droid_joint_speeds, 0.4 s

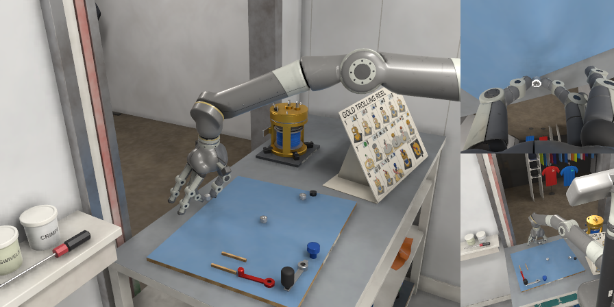R joints -15 78 12 35 -41 72 -59, 828 230 864, 16 -7 -98, 42 91 1, 17, tips 0 -23 175, 30 99 175, 0 17 178, -30 100 174. Torso joints 819. Base. Camera 105 1147 1522, 52 -75 -41, -83 -55 -4

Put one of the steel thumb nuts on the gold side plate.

[0.01, -0.03, 0.00, 0.05, 0.00, -0.02, 0.01, 0.99, 0.000, 0.000, 0.000, 0.000, 0.000, 0.000, 0.000, 0.000, 0.000, 0.000, -0.003, 0.001, 0.000, 0.000, 0.000, 0.000]
